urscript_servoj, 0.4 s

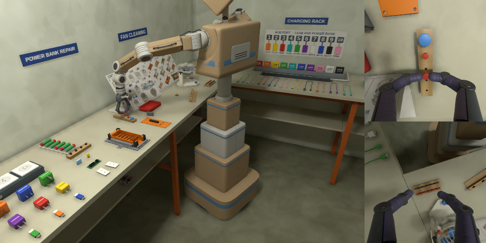R joints 114 43 -115 128 -73 8 83, 310 -278 1048, 0 0 -100, 1 100 0, 52, tips 0 -35 146, 0 34 147. L joints 84 65 -123 54 -55 19 12, 321 638 896, 0 1 -100, -28 96 1, 10, tips 0 15 129, 0 -12 131. Torso joints 615. Base. Camera -1063 1353 1587, 67 -59 -46, -68 -74 -4
servoj([1.9826, 0.7516, -2.0156, 2.2392, -1.2678, 0.1324, 1.4519]) # right
rq_move(150) # right
set_thumb([0.000, -0.035, 0.146]) # right
set_index([0.000, 0.034, 0.147]) # right
servoj([1.4577, 1.1394, -2.1485, 0.9384, -0.9560, 0.3332, 0.2055]) # left
rq_move(234) # left
set_thumb([0.000, 0.015, 0.129]) # left
set_index([0.000, -0.012, 0.131]) # left
set_torso([0.615])
set_base([0.000, 0.000, 0.0000])

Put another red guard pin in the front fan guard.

servoj([1.9824, 0.7527, -2.0161, 2.2389, -1.2677, 0.1320, 1.4503]) # right
set_thumb([0.000, -0.034, 0.146]) # right
servoj([1.5608, 1.1616, -2.1288, 1.2006, -1.0251, 0.1852, 0.1289]) # left
rq_move(255) # left
set_thumb([0.000, 0.013, 0.128]) # left
set_index([0.000, -0.010, 0.130]) # left
set_base([0.000, 0.000, 0.0001])
